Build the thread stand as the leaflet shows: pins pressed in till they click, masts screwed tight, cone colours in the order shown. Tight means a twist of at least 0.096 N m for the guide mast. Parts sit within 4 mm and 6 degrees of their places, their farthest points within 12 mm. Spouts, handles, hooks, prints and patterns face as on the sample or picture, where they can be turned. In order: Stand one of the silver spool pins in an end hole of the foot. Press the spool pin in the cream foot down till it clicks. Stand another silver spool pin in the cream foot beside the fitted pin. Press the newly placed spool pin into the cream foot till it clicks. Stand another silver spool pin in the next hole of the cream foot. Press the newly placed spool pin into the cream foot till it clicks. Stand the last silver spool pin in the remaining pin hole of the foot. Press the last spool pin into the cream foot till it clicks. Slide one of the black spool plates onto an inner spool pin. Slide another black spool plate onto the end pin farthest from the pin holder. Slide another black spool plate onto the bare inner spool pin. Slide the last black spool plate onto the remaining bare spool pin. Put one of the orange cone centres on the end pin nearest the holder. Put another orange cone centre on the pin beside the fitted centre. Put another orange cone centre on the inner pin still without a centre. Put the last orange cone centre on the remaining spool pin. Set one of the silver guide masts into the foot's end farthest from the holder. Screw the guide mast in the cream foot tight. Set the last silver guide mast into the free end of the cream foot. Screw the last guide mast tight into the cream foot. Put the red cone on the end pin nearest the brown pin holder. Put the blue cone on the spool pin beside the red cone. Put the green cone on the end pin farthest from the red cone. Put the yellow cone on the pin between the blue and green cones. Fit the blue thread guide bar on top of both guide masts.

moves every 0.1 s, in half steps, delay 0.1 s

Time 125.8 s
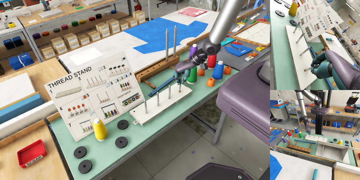C540 R545649435498600507403496525000t515539624i524555625m506553625r490542557l479541552e599514423

R502510498
R502508498
hold
hold
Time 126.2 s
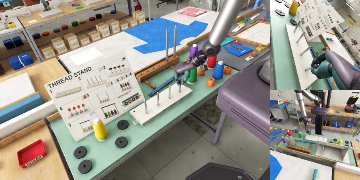C540 R545651435498600507403496525000t515539624i524554625m506553625r490542557l479541552e598515424

hold
Rt501503499i500497499m500499500
Rt500501500i500500501m500499500
Rt500498500i500502500m500502500
Rt500496500i500504500m500505500
Rt500489500i500512500m500512500r500500502l500500502
Rt500487500i500516499m500517500
Rt500490500i500511500m500512501r500499506l500499505
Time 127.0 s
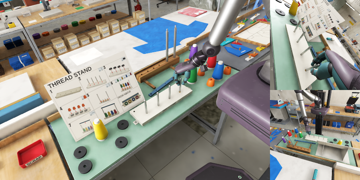C540 R546651435498600507403496525011t515534625i524560626m506559625r490542558l478541552e598516424

Ri500504500m500505501l500499503
Rt500499500r500500503l500500503
Rr500500502l500500502
R500496498496500500500r500500502
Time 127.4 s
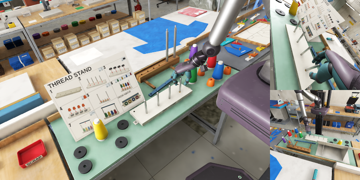C540 R545651435498600507403496525031t515524624i524570626m506570626r490541563l478540557e598516424

R500492498492500498500
R500486498490500497500l501500501
R500480496490500497500r500499501
R500482496492500498500
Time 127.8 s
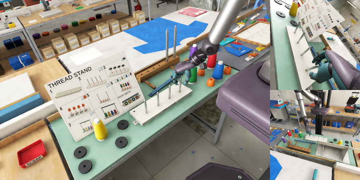C540 R545650434499600503403498525031t515524625i524570626m506570626r490541565l478540559e601515424

R500488496l500499501
hold
R500498498
hold
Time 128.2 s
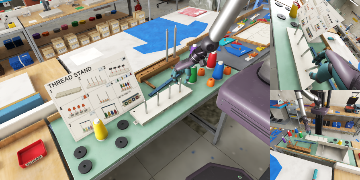C540 R545648434500600500403500525031t515524625i524570626m506570626r490540566l478539560e605514423

hold
R499500480
R500500464
R499510450
R499518450
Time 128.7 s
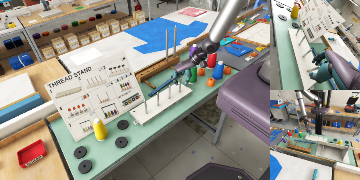C540 R545648430500600500403500525031t515524625i524570626m506570626r490540566l478539560e602513423

R500528464
R501532482
R502532494
R502530498
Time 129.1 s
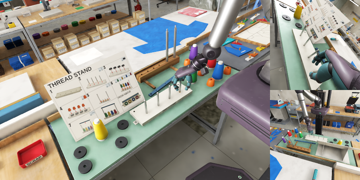C540 R545653425500600500403500525031t515524625i524570626m506570626r490540566l478539560e595515424

R504530496
R502530496
R504530494
Rr500501501l501501502
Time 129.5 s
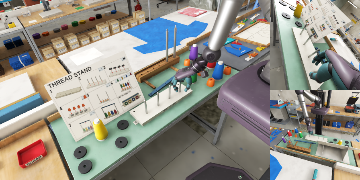C540 R545655426499600503403498525031t515524625i524570626m506570626r490540566l478539557e592518425

hold
Rl502501503
hold
R506524492t500494500i500505500m501505500l501500504
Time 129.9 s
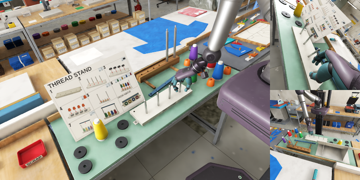C540 R545655426499600505403498525031t515524625i524570626m506570626r490541566l479539557e590518425

R504512492t500483500i500517500m501517500
R504498492t500481500i500519500m500519500l502500505
R502482494l502501505
R500464494
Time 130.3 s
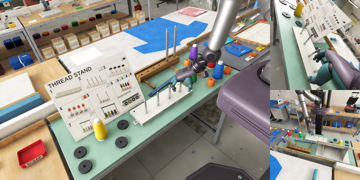C540 R545654425500600503403499525063t515508625i524587626m506586626r490541567l480539560e591517425

R498434494r500499499
R491408487l500500499
R471398474500504500500
R446408455500506500500l500500498
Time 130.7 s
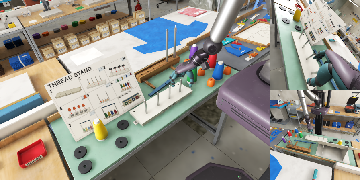C540 R544643424500600500403500525070t515504625i524589626m506589626r490540566l480539561e596509420

R422438435500508500500
R404468424500510500500l500500499
R398494420500510500500
R396504418500510500500
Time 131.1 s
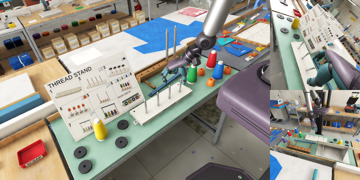C540 R530633414500600500405500530070t515504625i524589626m506589626r490540566l479539560e584496409

R398508418500510500500
R399510416500512500500
R398510418500512500500
R399512416500512500500
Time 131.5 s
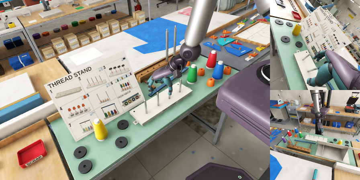C540 R512634399500600500407500536070t515504625i524589626m506589626r490540566l479539560e560496397

R398510418500512502500
R399510416502512502500
R396510418502512502500
R397510416500510500500
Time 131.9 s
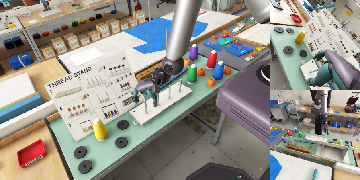C540 R494636385500600500410500543070t515504625i524589626m506589626r490540566l479539560e542499381

R399510416500510500500
R400514418500510500500
R406532423502510500500
R414552429500510500500
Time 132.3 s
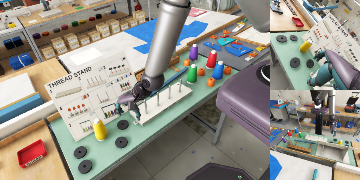C540 R476639371500600500412500548070t515504625i524589626m506589626r490540566l479539560e530503361

R437576446500508502500
R460590466
R483580487
R496560496
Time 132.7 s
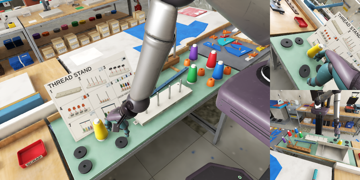C540 R465652362500600500415500552070t515504625i524589626m506589626r490540566l479539560e520515346

R502530500
R504512498
hold
hold
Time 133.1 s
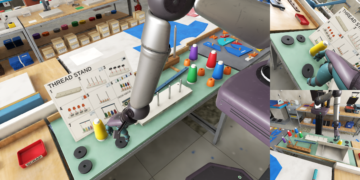C540 R464658362500600500415500552070t515504625i524589626m506589626r490540566l479539560e517522348

R502498500
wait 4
R504498500
hold
hold
hold
R504512500
R504526502500502498500
R504544502
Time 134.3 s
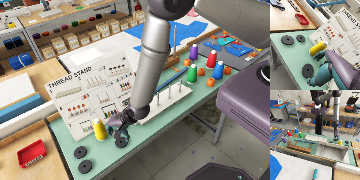C540 R464658362500600500415500552070t515504625i524589626m506589626r490540566l479539560e517523348

R502550500
R504546500
R504536500
R504520500
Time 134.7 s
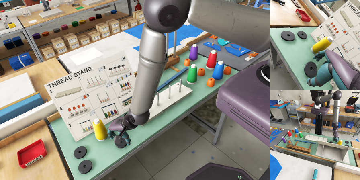C540 R465667362501600500415501553070t515504625i524589626m506589626r490540566l479539560e514530349

R502508498
hold
hold
Rt500504500i500496500m501495500
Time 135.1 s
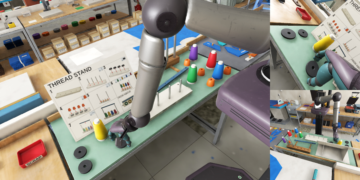C540 R465669363501600500415500553070t515504625i524589626m506589626r490540566l479539560e513532349

hold
Rt500504500i500496500
R504500500500500500500t500504500i500496500m500495500
Rt500504500i500495500m500495500
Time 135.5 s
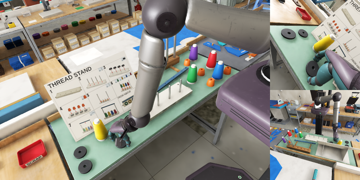C540 R465669362501600500415500553063t515508625i524585626m507586625r490540566l479539560e513532349

Rt500504500i500495500m500495500
Rt500504500i500495500m500495500
Rt500504500i500495500m500495500
R502500498t500499500i499500500m500495500
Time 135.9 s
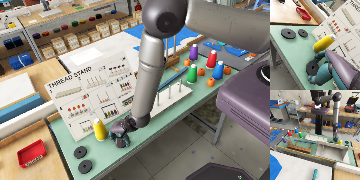C540 R465669363500600500415500553054t515512625i524580626m507581625r490540566l479539560e513532349

Rm500495500
Rt500504500i499498500m500499500
Rt501510499i500495499m500498499r500501498l500500498
Rt501516498i500493499m500496499r500500497
Rt501514498i500493499m500495499r500500497l501500497
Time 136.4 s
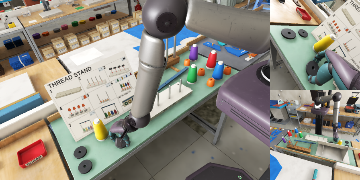C540 R465669362500600500415500553052t515513624i524579625m507579625r490540565l479539559e513532349

Ri500492500m500493499r500500497
Rt500513499r500500497l501500497
Rr500500497
hold
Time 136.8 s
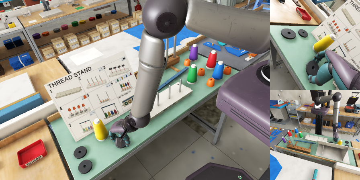C540 R465669362500600500415500553051t515513624i524579626m507578625r490540561l479539556e513532349

Rr500500497l500500498
hold
R504492500
R504474500i499493499r499501499l500501498
R514450505
